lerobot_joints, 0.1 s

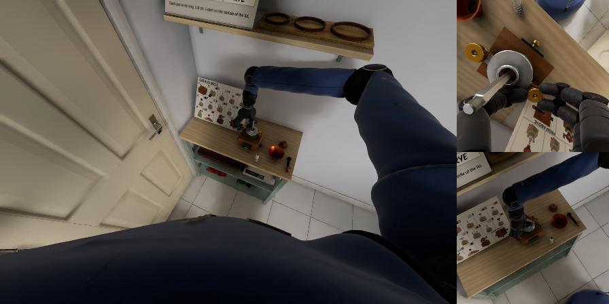R joints 79 18 -102 80 -72 -8 45, 807 -13 136, 0 1 -100, -30 95 1, 17, tips 0 -20 158, 15 20 160, -15 19 159. Torso joints 929. Base. Camera 126 4 929, 51 7 -86, 13 -99 0
{"j1.pos": 79.3, "j2.pos": 17.8, "j3.pos": -102.3, "j4.pos": 80.4, "j5.pos": -72.3, "j6.pos": -7.5, "j7.pos": 44.8, "grip.pos": 11, "thumb_x.pos": 0.0, "thumb_y.pos": -19.9, "thumb_z.pos": 158.2, "index_x.pos": 15.2, "index_y.pos": 19.9, "index_z.pos": 159.6, "middle_x.pos": -15.2, "middle_y.pos": 18.9, "middle_z.pos": 159.2, "t1.pos": 929.2, "forward.pos": 0.0, "left.pos": 0.0, "turn_left.pos": 0.0}

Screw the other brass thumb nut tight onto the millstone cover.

{"j1.pos": 81.2, "j2.pos": 16.8, "j3.pos": -105.7, "j4.pos": 80.1, "j5.pos": -70.4, "j6.pos": -5.4, "j7.pos": 26.9, "grip.pos": 13, "thumb_x.pos": 0.0, "thumb_y.pos": -21.2, "thumb_z.pos": 157.9, "index_x.pos": 15.2, "index_y.pos": 22.5, "index_z.pos": 159.4, "middle_x.pos": -15.2, "middle_y.pos": 20.7, "middle_z.pos": 159.0, "t1.pos": 929.8, "forward.pos": 0.0, "left.pos": 0.0, "turn_left.pos": 0.0}
